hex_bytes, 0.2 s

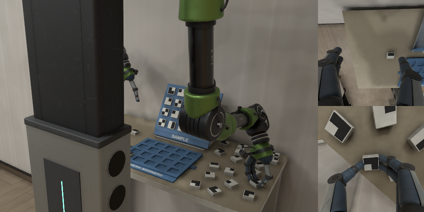R 374 611 997, 0 100 1, -41 -1 91, 32, tips 0 -24 145, 12 25 146, -12 25 146. L -152 474 1550, 0 100 -1, 78 0 -63, 126, tips 0 75 145, 12 -74 147, -12 -74 147. Base. Camera 632, 1 32 95, 100 -3 0

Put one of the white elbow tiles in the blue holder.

82F83370B803803772DE2800800800800800800800800800800800800800800800000800800800800800800800800800800800800
